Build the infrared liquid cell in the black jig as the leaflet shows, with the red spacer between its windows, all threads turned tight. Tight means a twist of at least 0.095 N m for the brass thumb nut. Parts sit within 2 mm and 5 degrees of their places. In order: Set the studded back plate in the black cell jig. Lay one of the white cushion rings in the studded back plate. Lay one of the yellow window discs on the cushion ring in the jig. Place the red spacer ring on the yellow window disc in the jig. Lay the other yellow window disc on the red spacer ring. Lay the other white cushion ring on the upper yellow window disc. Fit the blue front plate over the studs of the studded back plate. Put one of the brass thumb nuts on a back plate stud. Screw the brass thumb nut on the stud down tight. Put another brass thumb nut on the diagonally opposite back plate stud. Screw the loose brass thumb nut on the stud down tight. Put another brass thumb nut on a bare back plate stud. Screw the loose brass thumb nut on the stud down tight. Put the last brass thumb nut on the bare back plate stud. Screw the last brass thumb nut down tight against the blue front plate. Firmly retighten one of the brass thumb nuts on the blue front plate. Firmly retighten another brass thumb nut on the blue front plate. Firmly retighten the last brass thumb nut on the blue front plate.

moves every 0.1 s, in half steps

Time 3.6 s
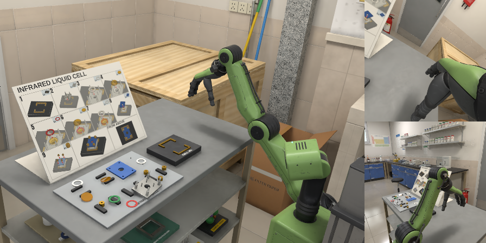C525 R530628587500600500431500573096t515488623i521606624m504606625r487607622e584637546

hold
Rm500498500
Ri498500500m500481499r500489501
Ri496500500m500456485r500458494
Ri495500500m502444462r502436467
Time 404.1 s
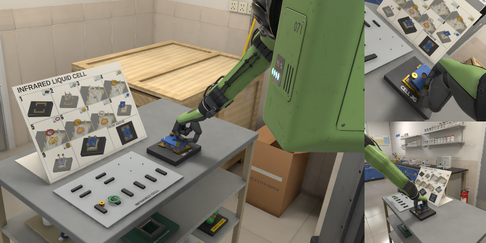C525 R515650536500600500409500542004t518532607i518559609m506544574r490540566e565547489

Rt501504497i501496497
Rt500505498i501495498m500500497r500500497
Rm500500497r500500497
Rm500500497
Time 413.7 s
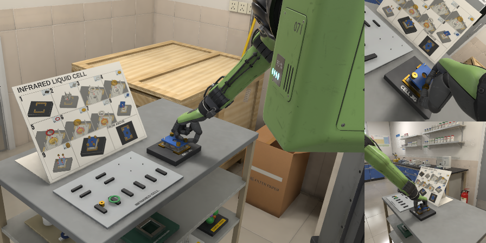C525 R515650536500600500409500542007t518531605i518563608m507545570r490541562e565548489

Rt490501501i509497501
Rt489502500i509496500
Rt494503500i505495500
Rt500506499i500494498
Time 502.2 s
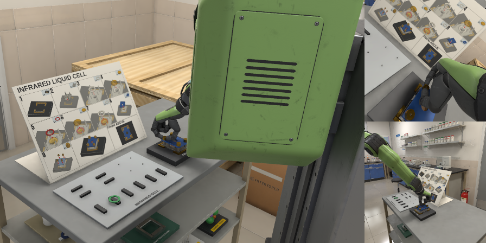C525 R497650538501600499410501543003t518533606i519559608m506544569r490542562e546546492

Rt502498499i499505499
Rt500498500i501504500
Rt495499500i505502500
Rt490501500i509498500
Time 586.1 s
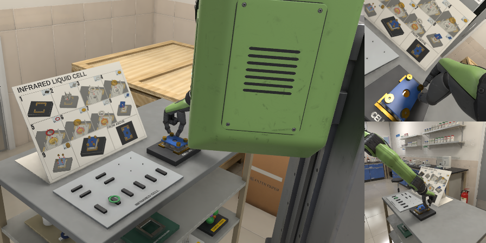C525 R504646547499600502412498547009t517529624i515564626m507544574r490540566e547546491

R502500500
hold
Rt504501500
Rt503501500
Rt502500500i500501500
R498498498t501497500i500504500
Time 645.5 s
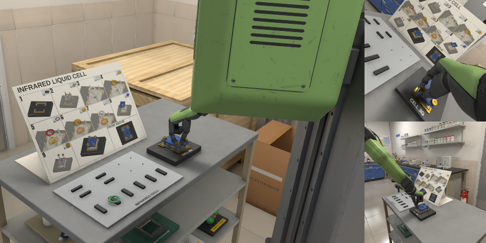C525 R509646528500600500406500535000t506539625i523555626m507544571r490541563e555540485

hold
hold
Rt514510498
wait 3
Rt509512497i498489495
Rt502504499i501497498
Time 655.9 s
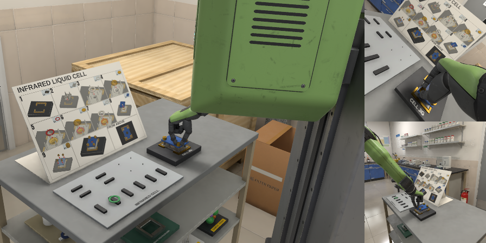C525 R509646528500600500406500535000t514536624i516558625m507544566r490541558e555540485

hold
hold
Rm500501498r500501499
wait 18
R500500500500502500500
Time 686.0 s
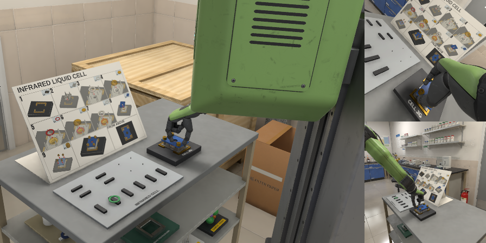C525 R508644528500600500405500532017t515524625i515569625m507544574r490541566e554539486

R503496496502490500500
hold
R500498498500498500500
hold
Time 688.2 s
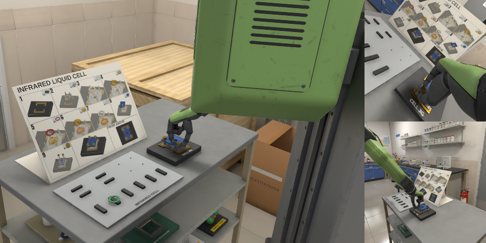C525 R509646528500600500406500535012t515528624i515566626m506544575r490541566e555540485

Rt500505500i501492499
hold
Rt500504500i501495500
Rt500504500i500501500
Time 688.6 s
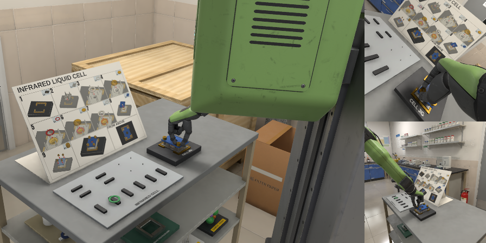C525 R509646528500600500406500535004t515532625i516559626m506544575r490541566e555540485

Rt500501500i500499500
Rt501506498i501493498m500500498r500500499
R500500500t501512496i502486495m500500497r500500497
Rt502516494i503483493m500500497
Rm500500497r500500497
Rt502517494i503484494m500500497r500500497
Rm500500497
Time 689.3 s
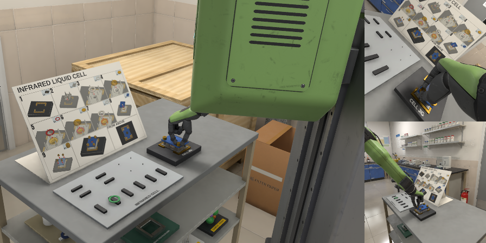C525 R509646528500600500406500535002t515534624i516557625m507544570r490541562e555540485

Rt502516495m500500497r500500497
Rm500500497r500501497
hold
Rm500500497r500501497
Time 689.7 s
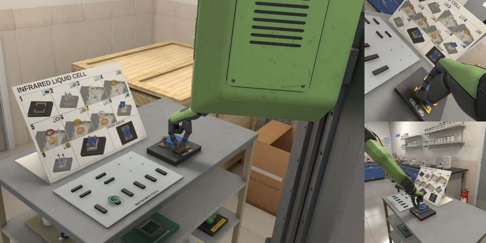C525 R509646528500600500406500535002t515534624i517558625m507544567r490541558e555540485

hold
hold
Rm500501498r500501499
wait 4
Rt501509497i501491497m500500501r500500501
Rt500496500i500504500m500500502r500499502
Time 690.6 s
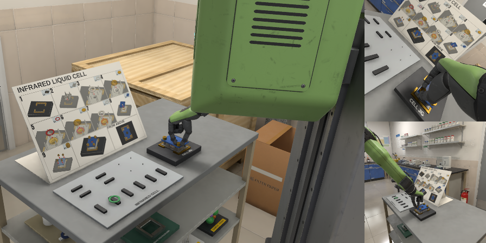C525 R509646528500600500406500535002t515534624i517558625m507545563r490543556e555540485

Rt498495500i501505500m500500503r500499503
Rt494497500i505503500m500500503
Rt491501500i509499500r500500502
Rt490505500i510495500m500500502
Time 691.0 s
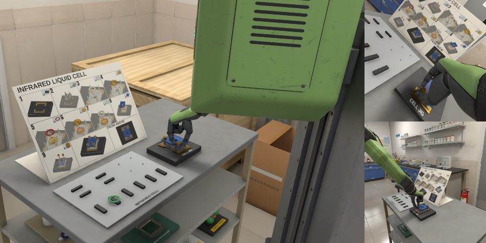C525 R509646528500600500406500535008t510530624i521561625m507545567r490542559e555540485

Rt494507500i507494500r500500502
Rt501510499i500491498m500500502
Rt509514498i494486496
Rt513515497i492483494
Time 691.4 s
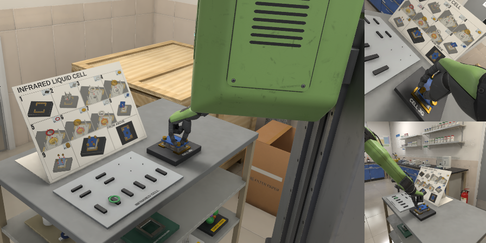C525 R509646528500600500406500535000t506539624i526553624m507545569r490542561e555540485

Rt515509498i495489496
Rt514510497i496489495
Rt515511497m500500501r500500501
Rt514513496i496487494
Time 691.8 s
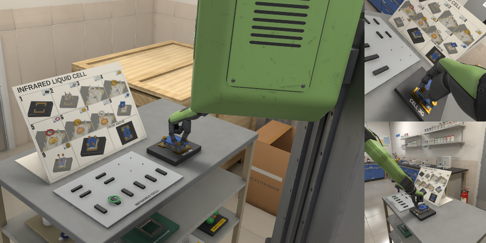C525 R509646528500600500406500535000t507537624i523554625m507545569r490542561e555540485

Rt514514495i496486493
Rt514516494
Rt515517493
Ri499485493
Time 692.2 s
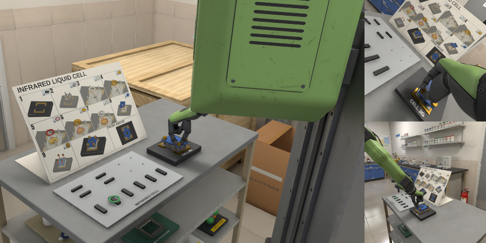C525 R508646528500600500406500535000t505537623i520554625m507545570r490542562e555540485

hold
Rt512497501i496505501
Rt513494501i497508501
Ri498508501
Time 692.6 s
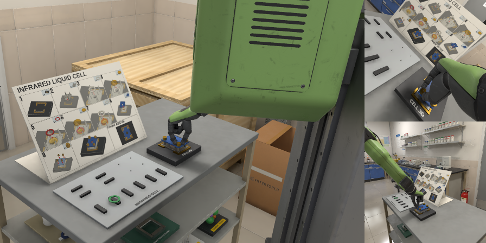C525 R509646528500600500406500535005t512532624i516559626m507545570r490542562e555540485

Rt502497500i502503499
Rt492500500i507501500
Rt488504500i511497500
Rt488506500i510494500
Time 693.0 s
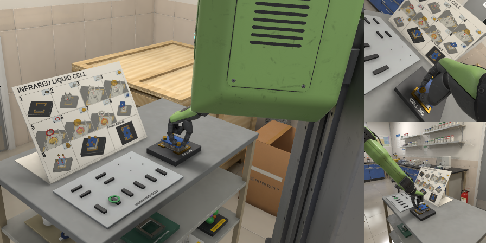C525 R509646528500600500406500535007t509531624i523561625m507545570r490542562e555540485

Rt496509500i504492499
Rt506512499i497488497
Rt513516497i493484494
Rt516509498i494488496
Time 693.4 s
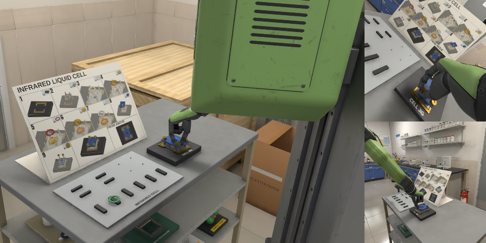C525 R509646528500600500406500535000t506539624i526553625m507545570r490542562e555540485

Ri494488495
Rt514510497
Rt514512496
Rt514514495i496487493
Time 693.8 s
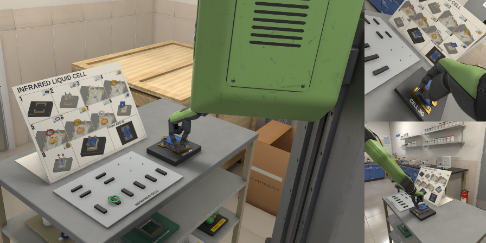C525 R509646528500600500406500535000t507537624i523554625m507545570r490542562e555540485

Rt514515494i496486493
Rt514516493i497485492
Rt516518493i500485493
Ri502486494
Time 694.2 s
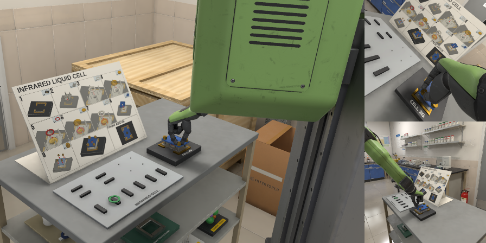C525 R508646528500600500406500535000t504535623i517553624m507545570r490542562e555540485

Rt513518495
Rt513510497i500494497
Rt512499500i497504500
Rt513494501i497509501
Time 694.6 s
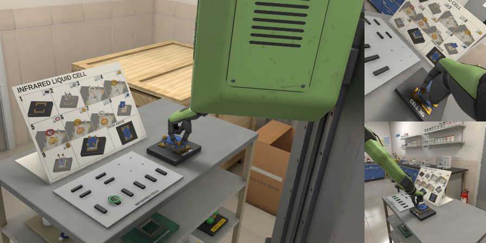C525 R508646528500600500406500535001t506534623i518555624m507545570r490542562e555540485

hold
Rt504497500
Rt499499500i501501500
hold
Rt500500501i499500500
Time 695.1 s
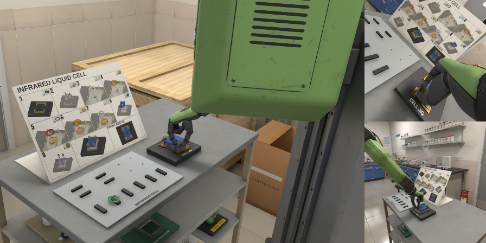C525 R509646528500600500406500535009t516530624i517562625m507545570r490542562e555540485

Rt500501500i499501500m500499503r500499503
Rt499501500m500499504r500499504
Rt499498500i499503500m499499504r500499504
Rt499496500i499504500m499500501r500499502
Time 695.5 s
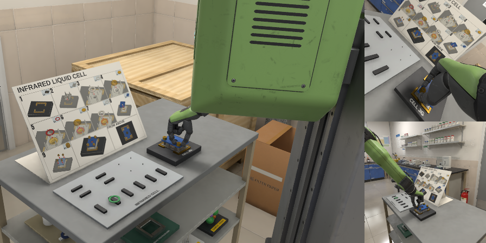C525 R509646528500600500406500535010t515529624i515564625m506544574r490541566e555540485

Rm500499501
hold
hold
R503494505498502498500
R507488509496504497500
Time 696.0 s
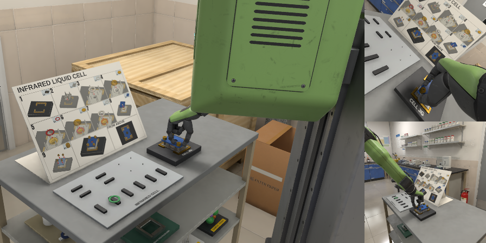C525 R509645528500600500407500536013t515527624i515566625m507543575r490540566e555539485

R511488516496508497500
R517494519498510500500
R519498521500510500500
R519500521500512500500
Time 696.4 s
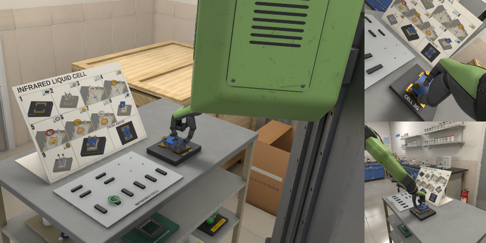C525 R512644532501600498409502541013t515527624i515566625m507543575r490540566e554538486

R517504521502512500500
R513508516504510503500
R509510510
R504506503502502500500
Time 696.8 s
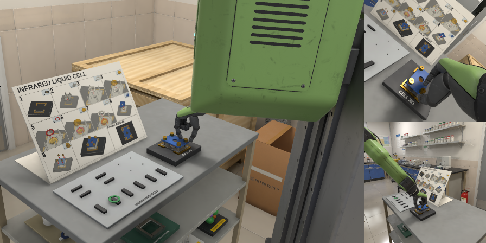C525 R515645536500600499412500548013t515527624i515567625m507543575r490540566e554541484

R500504500
hold
hold
Rt500501500i500499500
Rt500504500i500496500
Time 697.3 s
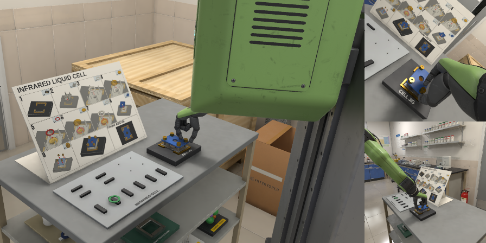C525 R515646536500600500412500548013t515527624i515566625m507543575r490540566e555542484

hold
Rt500504500i500496500
Rt500503500i501496500
Rt500503500i501496500
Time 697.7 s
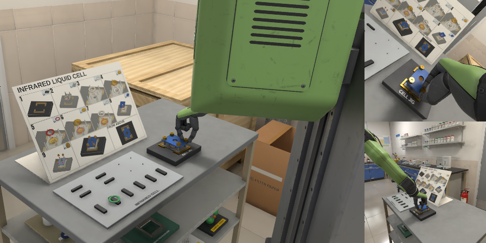C525 R515646536500600500412500548005t515532624i516561625m507543575r490540566e555542484

Rt500503500i501496500
Rt500503500i500496500
Rt500501500i500498500
Rt501507498i501492497m500500498r500500498
Rt501514495i502486494m500500497r500500497
Rt502516494i503484493m500500497
Rt502516494m500500497r500500497
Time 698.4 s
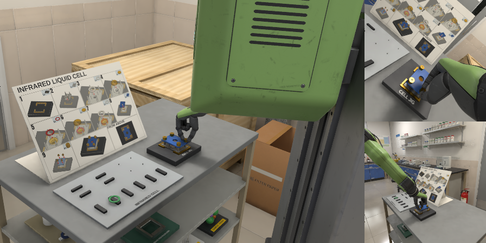C525 R515646536500600500412500548001t515534624i516557625m507543572r490540563e555542484

Rt502516495m500500497r500500497
Rm500500497
Rm500500497r500500497
hold
Rm500500497r500501497
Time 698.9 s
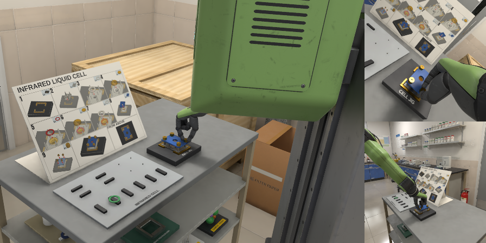C525 R515646536500600500412500548001t515534624i517558625m507543568r490540559e555542484

hold
Rt503515495m500500497r500501498
hold
hold
Rm500501498r500501499
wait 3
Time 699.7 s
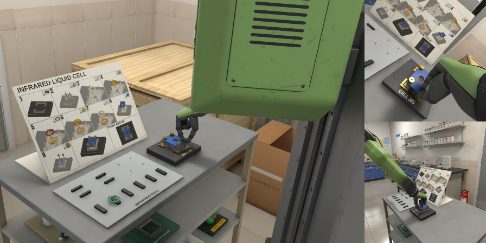C525 R515646536500600500412500548002t515534624i517558625m507544563r490542556e555542484

Rt502514495i502487495m500500501r500500501
Rt500499499i500501499m500500502r500499502
Rt499495500i501505500m500500503
Rt496496500i504503500m500500503r500499502
Rt492500500i508500500r500500502
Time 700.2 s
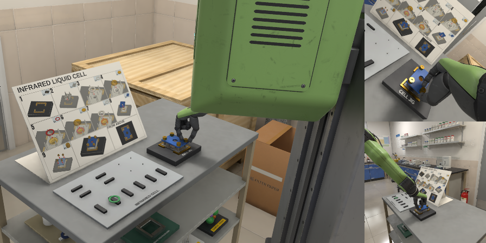C525 R515646536500600500412500548008t513530624i520562625m507544566r490541558e555542484

Rt489504500i509496500m500500502r500500502
Rt491506500i508494500r500500502
Rt499508500i502492499m500500502
Rt508512499i496488497r500500501
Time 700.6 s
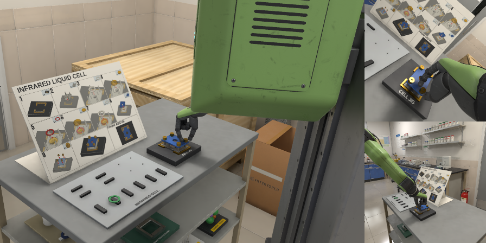C525 R515646536500600500412500548000t504537624i528554624m507544568r490541561e555542484

Rt513515497i492484494r500500501
Rt515509499i494489496
Rt514509498m500500501
Rt514510497i495489495r500500501
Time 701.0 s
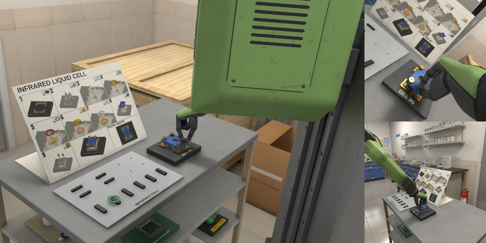C525 R515645536500600500412500548000t507538624i525553625m507544569r490541561e554541484

Rt514512496i495488494
Rt514513495i495487493
Rt515515494
hold
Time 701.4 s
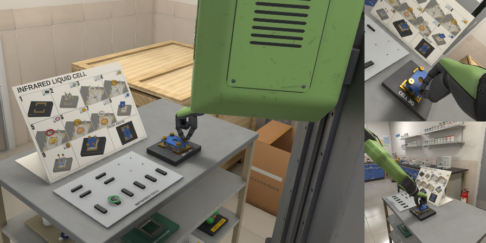C525 R514645536500600500412500548000t511541622i519551623m507544570r490541562e554541485

Rt513514494i499489495
hold
Rt507494502i497507502
Rt508492502i498510502
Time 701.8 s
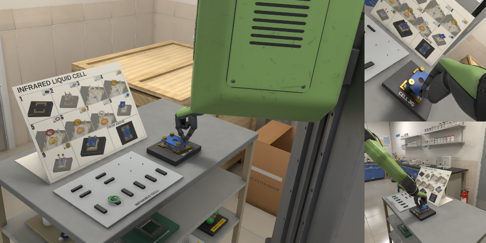C525 R514645536500600500412500547000t511539622i517552623m507544570r490541562e554541485

Rt507490502i498511502
Rt503490501i501509501
Rt496491502i506502500
Rt491495502i511498500
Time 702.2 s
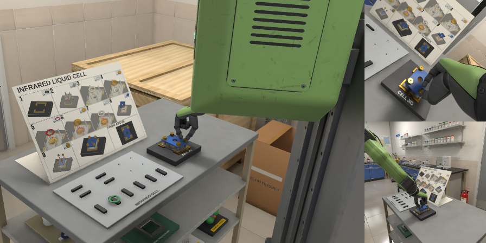C525 R514645536500600500412500548000t513538621i520561625m507544570r490541562e554541485

Rt489498502i511494500
Rt492500502i506493500
Rt499504501i498490498
Rt507509499i493485495
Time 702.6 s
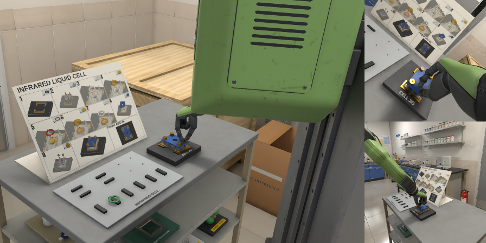C525 R515645535500600500412500548000t509542623i526552624m507544570r490541562e554541485

Rt510511498i493484494
Rt510504499i497493497
Rt509505498i496493496
Rt509506497i496493495
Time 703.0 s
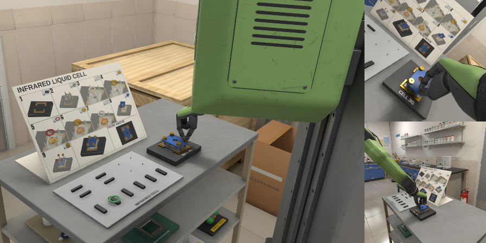C525 R515645535500600500412500548000t511543623i523548623m507544570r490541562e554541485

Rt509508496i496492495
hold
Rt511510495
Rt512511495
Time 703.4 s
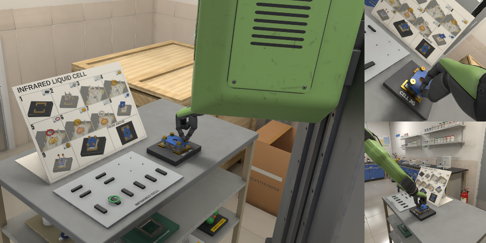C525 R514645535500600500412500548000t509541622i521548622m507544570r490541562e554541485

Rt512512495i498491496
hold
Rt508507498i498497498
Rt509497500i498507501
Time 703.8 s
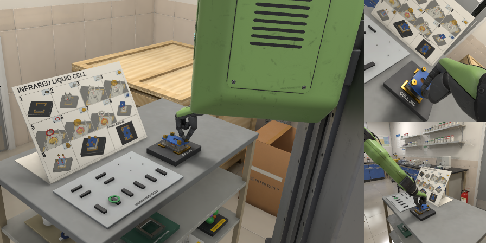C525 R514645535500600500412500548000t507540622i518548622m507544570r490541562e554541485

Rt510490502i497515503
hold
Rt506490502
Rt501491502i501503500
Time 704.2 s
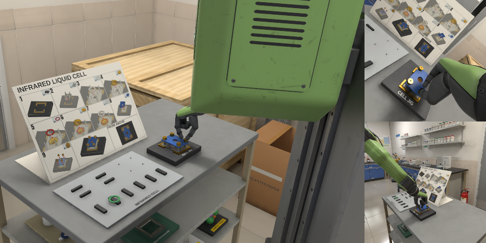C525 R515645536500600500412500548000t516538621i515562625m507544570r490541562e554541485

Rt499491503
Rt500500501i499500500
Rt500497502i499500501m500500502r500500502
Rt500493503i499501501m500499504r500499504
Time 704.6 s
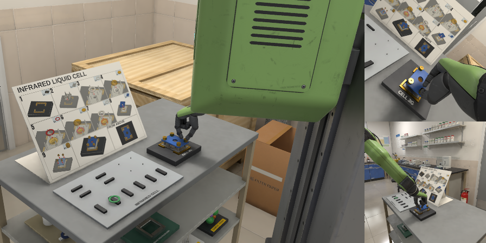C525 R515645536500600500412500548000t515539621i515563625m507544571r490541563e554541485

Rt500490503
R500502502t500488504m499500503
Rt500486504
Rt500486504
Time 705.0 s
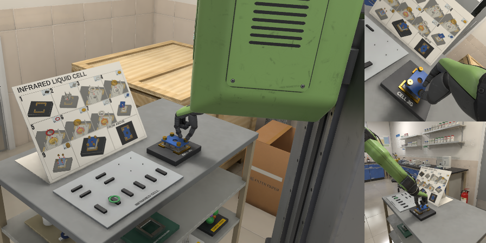C525 R514644537500600500412500548003t515536623i516563626m506544574r490540566e554541485

Rt500486503
Rt500486503
Rt500486503
Rt500484502i499503500
